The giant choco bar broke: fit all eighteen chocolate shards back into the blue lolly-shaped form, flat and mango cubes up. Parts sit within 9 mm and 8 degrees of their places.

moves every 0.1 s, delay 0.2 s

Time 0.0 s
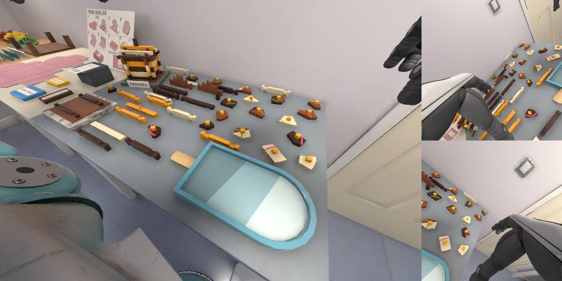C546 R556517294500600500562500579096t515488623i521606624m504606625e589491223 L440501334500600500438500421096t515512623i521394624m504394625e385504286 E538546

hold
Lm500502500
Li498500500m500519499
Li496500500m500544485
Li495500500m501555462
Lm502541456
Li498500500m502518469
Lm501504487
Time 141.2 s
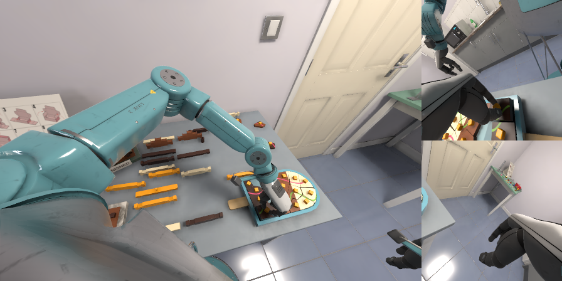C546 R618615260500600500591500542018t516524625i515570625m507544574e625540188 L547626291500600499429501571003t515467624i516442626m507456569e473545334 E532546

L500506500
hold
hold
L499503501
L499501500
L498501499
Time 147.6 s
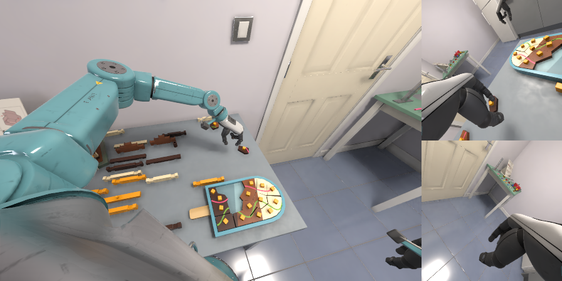C546 R617616260500600500591500542018t516524625i515570625m507544574e628540189 L522616357500600500401500513018t515476625i515430626m506456574e441541338 E532546

B521479500
B512488500
hold
hold
hold
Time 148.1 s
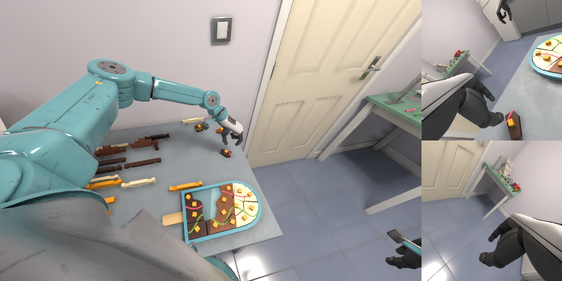C546 R617616260500600500591500542018t516524625i515570625m507544574e624540188 L522616357500600500401500513018t515476625i515430626m506456574e438540337 E532546

hold
hold
hold
hold
L499498505500498500500
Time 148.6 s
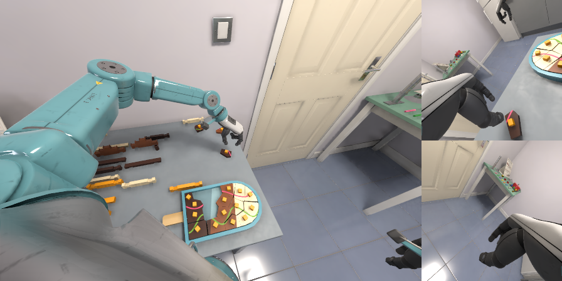C546 R618616260500600500591500542018t516524625i515570625m507544574e625540188 L523616357500600500401500513018t515476625i515430626m506456574e438541337 E532546

L498496512500494500500
L496495525500489500500
L494497537500483500500
L492500547500479500500
L491503553500476500500
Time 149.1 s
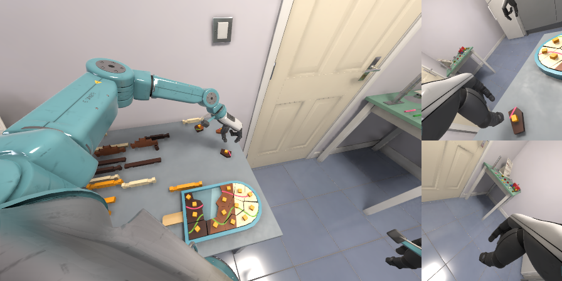C546 R618616260500600500591500542018t516524625i515570625m507544574e625540188 L521614365500600500400500501018t515476625i515430626m506456574e439540338 E532546

L491505556500475500500e517503501
L491508555501475500500
L492512549501477500500
L493516541501481500500
L496516527501488500500
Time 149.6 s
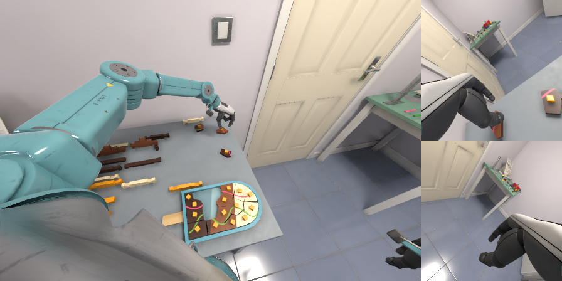C546 R618616260500600500591500542018t516524625i515570625m507544574e625540188 L517617392500600499409500459018t515476625i515430626m506456574e447544338 E532546

L499514513501494500500
L500509505
hold
hold
hold
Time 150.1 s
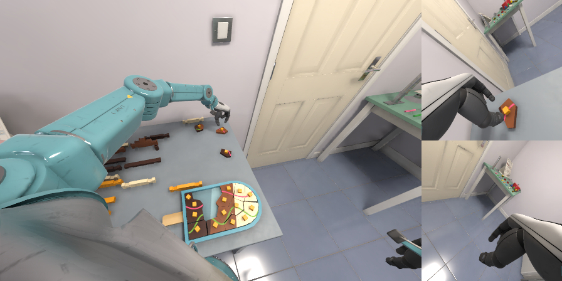C546 R618616260500600500591500542018t516524625i515570625m507544574e625540188 L515623402500600500416500445018t515476625i515430626m506456574e454550337 E532546

L501508497t500494500i500508500
L501517495500499501500
L501520495t500494500i501508500
L501517498t500495500i501508500
L500511499t500495500i501508500
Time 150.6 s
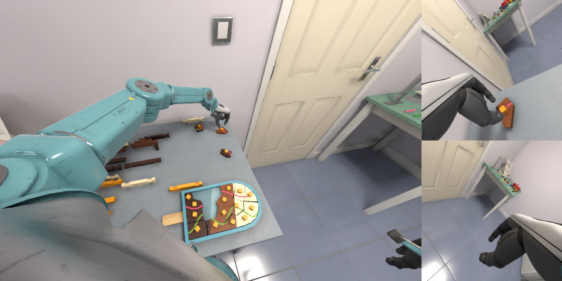C546 R618616260500600500591500542018t516524625i515570625m507544574e625540188 L515628401499600500417500445010t515471625i515436626m506456574e455553337 E532546

L500506499t500495500i501508500
L500502500t500499500i500504499
Lt500496498i501507497m500500499
Lm500500497
Lt501495498i501505498
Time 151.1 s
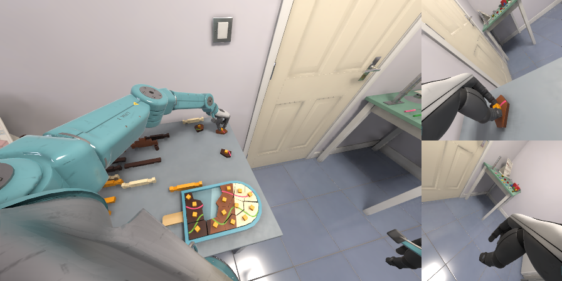C546 R618616260500600500591500542018t516524625i515570625m507544574e625540188 L515632401499600500417500445004t515468625i516443627m506456574e456556336 E532546

L500497500m500500497
L500493500m500500497
L500487501
L500484500
L500480496500499500500e490478503
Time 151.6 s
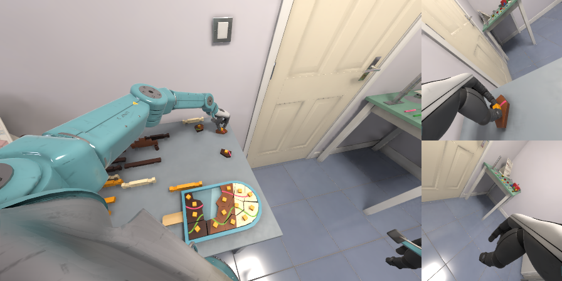C546 R618616260500600500591500542018t516524625i515570625m507544574e625540188 L515630401499600500417500445004t515468624i516443626m506456570e454554337 E532546

L499479490500497500500e487469504
L498483482500494500500
L497490476500491500500
L496494474499490500500
L495495474499491500500e499465496
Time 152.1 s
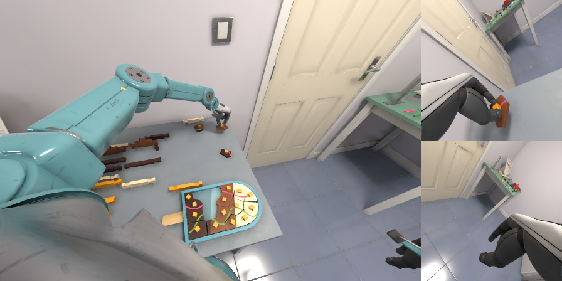C546 R618616260500600500591500542018t516524625i515570625m507544574e625540188 L515621395499600501420500440004t515468624i516443626m506456569e449537338 E532546

L495496474499491500500e493478497
L496497474499491500500e486489498
L497498475499490500500e482498499
L497497476500490500500e480505500
L495498467500488500500e475513500
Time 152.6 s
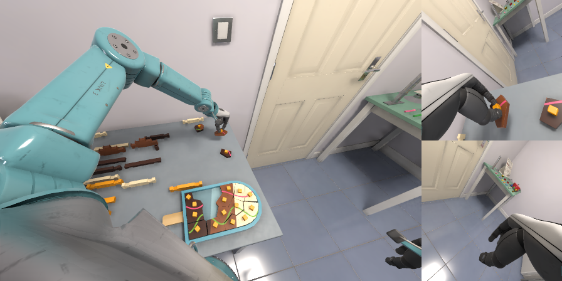C546 R618616260500600500591500542018t516524625i515570625m507544574e625540188 L513619382499600500431499428004t515468624i516443626m506456569e444527337 E532546

L494498455500484500500e470520499
L493496448500481500500e477522499
L492496445500480500500e491515500
L492499445500480500500e506509501
L492500445500480500500e515506503
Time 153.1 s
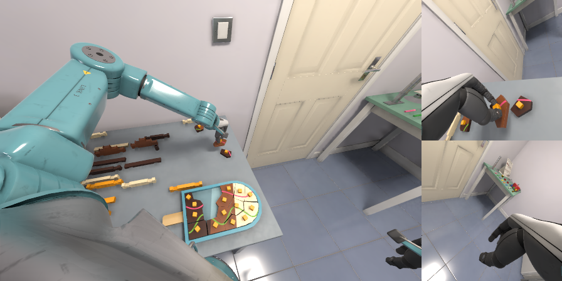C546 R618616260500600500591500542018t516524625i515570625m507544574e625540188 L510617360500600500454500411004t515468624i516443626m506456569e433535336 E532546

L492501445500480501500e525508504
L492503445499480501500e532511504
L492504444499480501500e538514503
L491505444499480501500e545517500
L492506449500482501500e547518497
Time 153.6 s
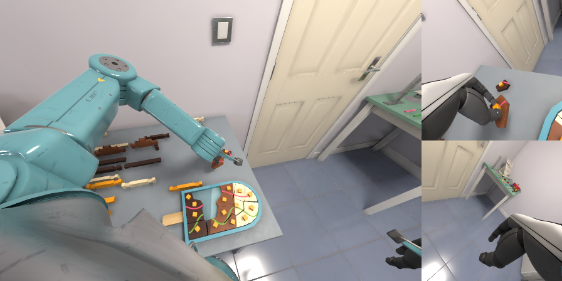C546 R618616260500600500591500542018t516524625i515570625m507544574e625540188 L506617331501600500488500401004t515468624i516443626m506456569e446540338 E532546

L494508457500485501500e542521494
L496509469499489501500
L497508481499493501500
L498506491500496501500
hold
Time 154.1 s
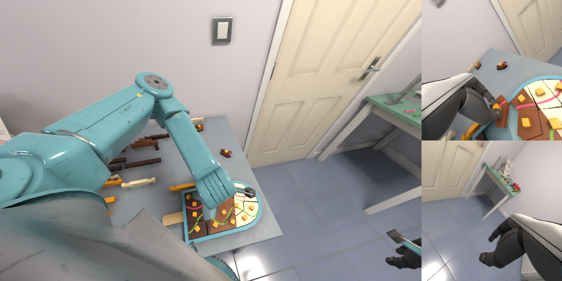C546 R618616260500600500591500542018t516524625i515570625m507544574e625540188 L503620309501600500515500401004t515468624i516443626m506456569e463550336 E532546

hold
hold
L501504500
L501508500499501500500
L501509500
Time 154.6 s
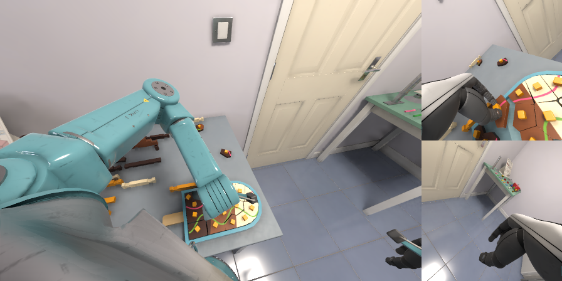C546 R618616260500600500591500542018t516524625i515570625m507544574e625540188 L502622308500600500517500402004t515468624i516443626m506456569e465552335 E532546

L500508500
L500508499
L500508500
L502507501
L503506502
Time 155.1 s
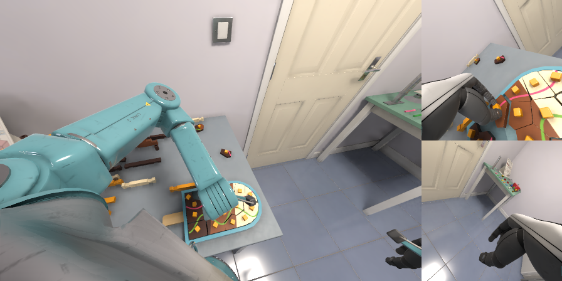C546 R618616260500600500591500542018t516524625i515570625m507544574e625540188 L503627308500600499516499401004t515468624i516443626m506456569e464555335 E532546

L503504502
L503503502
hold
hold
hold
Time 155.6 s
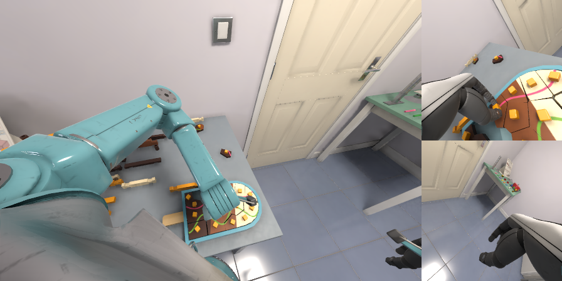C546 R618616260500600500591500542018t516524625i515570625m507544574e625540188 L504629309500600499516500401004t515468624i516443626m506456569e465555335 E532546

Lt500498500i500502500
L500500501t500501500i500501500
L500499501i500499500
L500497500t500501500i500498500
L500492500t500502500i500497500e501493501
L499486503500501500500t500503500i499497500e497487503
L496483518500505499500t500508500i499489499m500500502e480478507
L492484536500510500500i499489499m500501503e460470510
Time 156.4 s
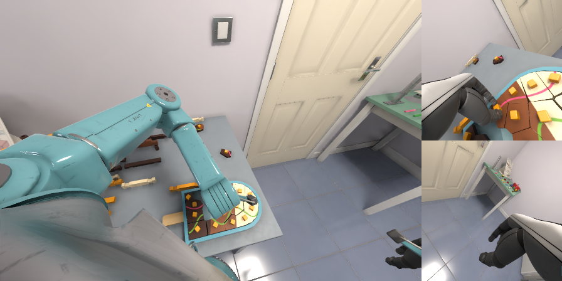C546 R618616260500600500591500542018t516524625i515570625m507544574e625540188 L504626309500600499516499401007t515471624i516441626m506456569e464553335 E532546

L488488551500515500500t500503500m500501503e444467507
L487491558500517500500m500500502e437472501
L487493561501518500500i500499500m500500502e433484495
L487495561501518500500e437496489
L486497562500518500500e442504485
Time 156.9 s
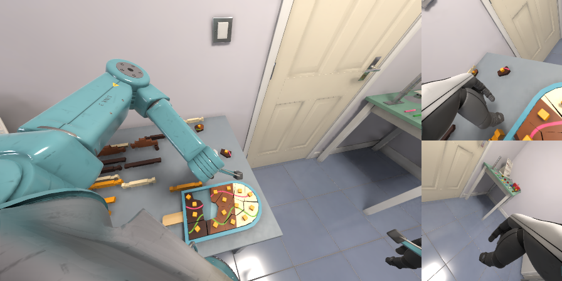C546 R618616260500600500591500542018t516524625i515570625m507544574e625540188 L499620332500600499494499400019t515477624i515430625m506457572e436539337 E532546

L486498562500518500500e457501486
L486500562501519500500m500499501e471497489
L487500562501519499500e479501491
L487501562500518499500
L486502560500518500500
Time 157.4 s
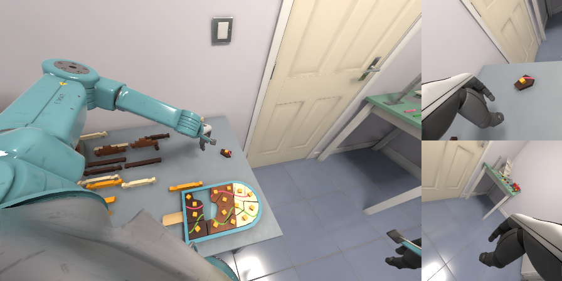C546 R618616260500600500591500542018t516524625i515570625m507544574e625540188 L492618364499600500461499408018t515477624i515430625m506457574e416539331 E532546

L489502553501516500500
L492502545501514499500
L491503542501513500500
L491504543501512500500e517523506
L492506543501512500500e520535505
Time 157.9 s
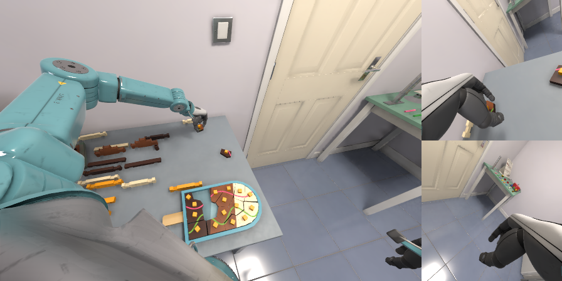C546 R618616260500600500591500542018t516524625i515570625m507544574e625540188 L486620392500600499437499423019t515477624i515430625m506456574e421539333 E532546

L492509532500510500500
L495509520501507500500
L497505510
hold
L500500501
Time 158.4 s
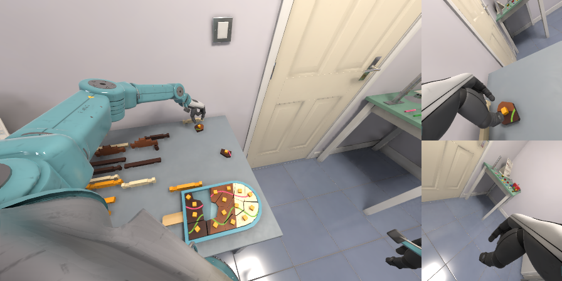C546 R618616260500600500591500542018t516524625i515570625m507544574e625540188 L482623409500600500425500434019t515477624i515430625m506456574e431552335 E532546

L500501500500500500500
hold
hold
L501508498500504500500t500495500i500503500
L502516495500507500500i500504500
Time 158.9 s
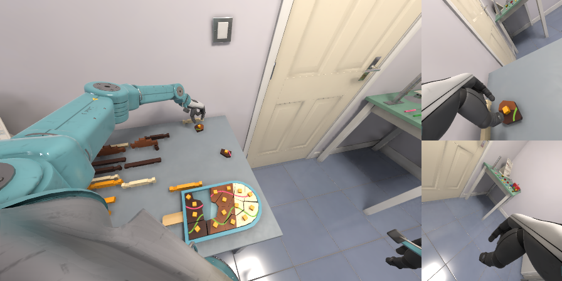C546 R618616260500600500591500542018t516524625i515570625m507544574e625540188 L482623409500600500425500434019t515477624i515430625m506456574e431552335 E532546

L502520496500506500500t500495500i500504500
L502517498500504500500t500495500i500504500
L501511499t500496500i500504500
L500506499t500496500i500504500
Lt500496500i500504500
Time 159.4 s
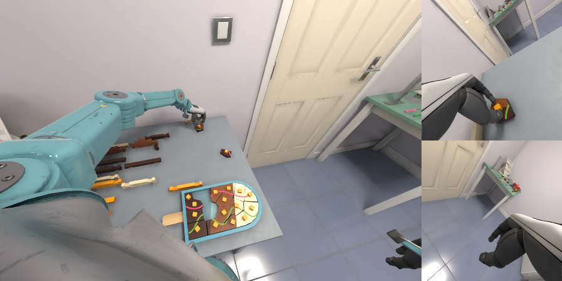C546 R618616260500600500591500542018t516524625i515570625m507544574e625540188 L483631407500600500419500441009t515469624i515435625m506456574e434558335 E532546

L500501500t500496500i500504500
Lt500495500i500505500
Lt500499500i500503500
L500497500t500496499i500503499m500500499
L500493500m500500497
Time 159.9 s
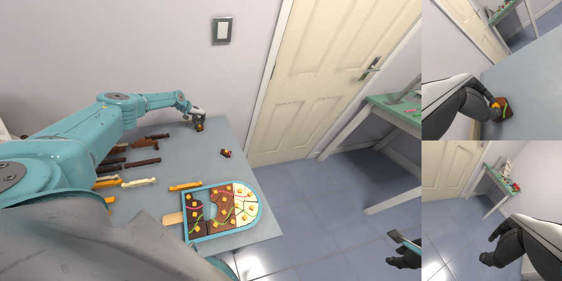C546 R618616260500600500591500542018t516524625i515570625m507544574e625540188 L483632408500600500419500441003t515466625i515439626m506456574e434559335 E532546

L500488500t501494498i501505498
L500485500i501505499m500500497
L500484500t500495499m500500497
L500484501m500500497
L500490500
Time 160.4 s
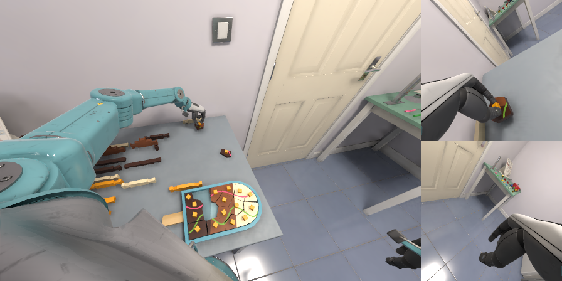C546 R618616260500600500591500542018t516524625i515570625m507544574e625540188 L483626407500600500419500441002t515465624i516440626m506456571e432555335 E532546

hold
hold
hold
L501495498
L504489494
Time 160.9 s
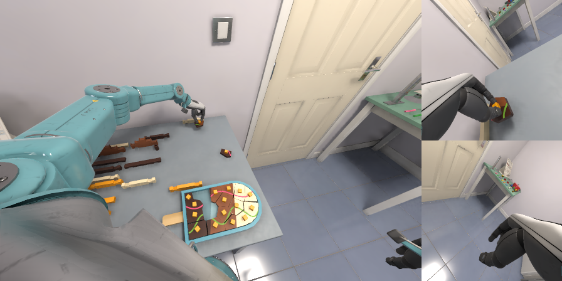C546 R618616260500600500591500542018t516524625i515570625m507544574e625540188 L483623407500600500419500441002t515465625i516440626m506456569e431554335 E532546

L510484484e486481499
L518483472
L524485459
L529488451
L532492447
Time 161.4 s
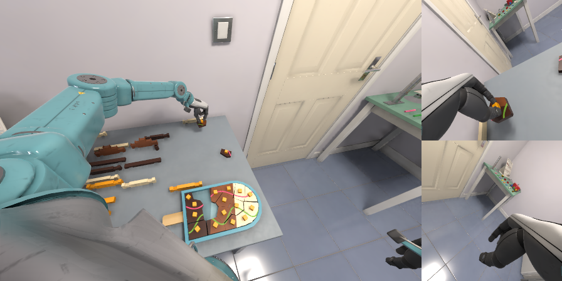C546 R618616260500600500591500542018t516524625i515570625m507544574e625540188 L490616396500600500419500441002t515465625i516440626m506456569e423545334 E532546

L532496447
L529500453e503492501
L524502461
L517503473
L509505484
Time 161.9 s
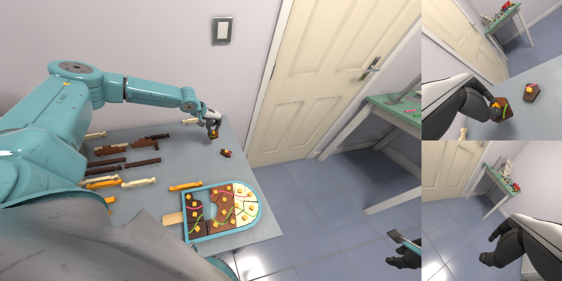C546 R618616260500600500591500542018t516524625i515570625m507544574e625540188 L505614371500600501419500441002t515465625i516440626m506456569e422539333 E532546

L504503493
hold
L501500500
Lt501495499
hold
B499501503
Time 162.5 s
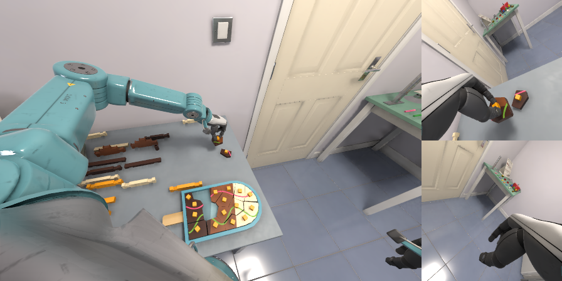C546 R618616260500600500591500542018t516524625i515570625m507544574e625540188 L508616367500600500419500441002t515465625i516440626m506456569e423540334 E532546

B497502513
B494503528
B492505542
B490506553
B488507562
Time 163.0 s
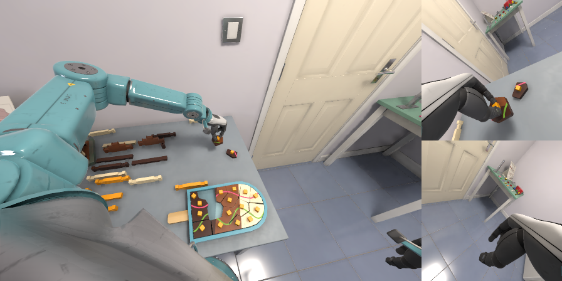C546 R618616260500600500591500542018t516524625i515570625m507544574e625540188 L507616367500600500419500441002t515465625i516440626m506456569e423540334 E532546

B486507569
B485507571
B486507570
B487507567
B488507561
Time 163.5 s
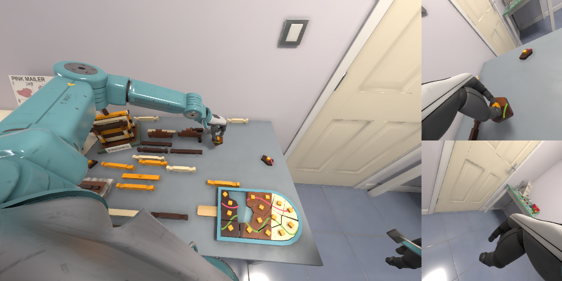C546 R618616260500600500591500542018t516524625i515570625m507544574e625540188 L508616367500600500419500441002t515465625i516440626m506456569e423540334 E532546

B490506551
B492504540
B495503526
B498501512
hold
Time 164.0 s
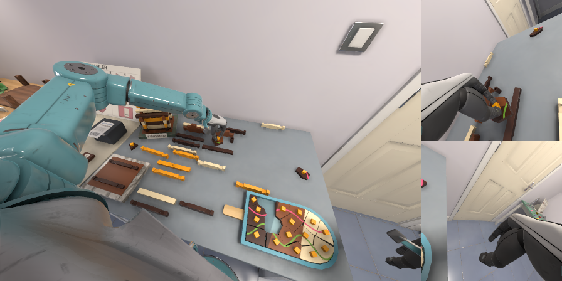C546 R618616260500600500591500542018t516524625i515570625m507544574e625540188 L508616367500600500419500441002t515465625i516440626m506456569e423540334 E532546

hold
hold
hold
R499497505500497500500 L502497496500501500500
R498494511500492500500 L506494490500502500500
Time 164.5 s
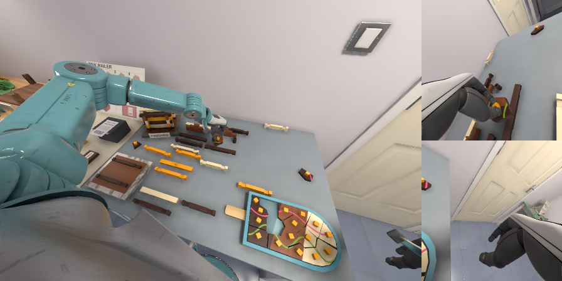C546 R618616260500600500591500542018t516524625i515570625m507544574e625540188 L508616367500600500419500441002t515465625i516440626m506456569e423540334 E532546

R496493522500485500500 L511493479500505500500
R494494532500477500500 L517494467500508500500
R492496541500471500500 L523495457500510500500
R491498546501467500500e501492524 L527496450500511500500e516499505
R491499549501466500500 L527498447500512500500e521498506
